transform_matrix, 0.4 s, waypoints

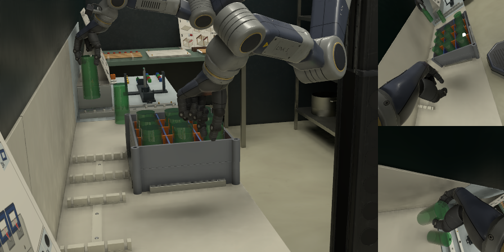R 707 -304 239, 1 0 -100, 80 -60 1, 41, tips 15 17 124, 24 74 125, 6 73 125, -10 42 56, -22 42 51. L 465 455 192, 0 0 -100, -42 91 0, 5, tips 15 -32 124, 16 -61 125, 6 -43 74, -10 -40 66, -21 -39 60. Base. Camera 653 1382 475, -15 -95 -27, -99 17 -3
right matrix: 0.600 0.800 0.009 0.707 0.800 -0.600 0.001 -0.304 0.007 0.007 -1.000 0.239; gripper: 0.041; thumb: 0.015 0.017 0.124; index: 0.024 0.074 0.125; middle: 0.006 0.073 0.125; ring: -0.010 0.042 0.056; little: -0.022 0.042 0.051
left matrix: -0.906 -0.422 0.001 0.465 -0.422 0.906 -0.002 0.455 0.000 -0.002 -1.000 0.192; gripper: 0.005; thumb: 0.015 -0.032 0.124; index: 0.016 -0.061 0.125; middle: 0.006 -0.043 0.074; ring: -0.010 -0.040 0.066; little: -0.021 -0.039 0.060
base: 0.000 0.000 0.000

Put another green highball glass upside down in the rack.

right matrix: 0.409 0.913 -0.005 0.634 0.913 -0.409 0.002 -0.158 -0.001 -0.005 -1.000 0.263; gripper: 0.027; thumb: 0.017 0.037 0.120; index: 0.022 0.065 0.123; middle: 0.006 0.062 0.122; ring: -0.010 0.042 0.057; little: -0.021 0.041 0.052
left matrix: -0.907 -0.422 0.001 0.465 -0.422 0.907 -0.002 0.456 0.000 -0.003 -1.000 0.192; index: 0.015 -0.060 0.125; middle: 0.007 -0.043 0.073; little: -0.021 -0.039 0.059
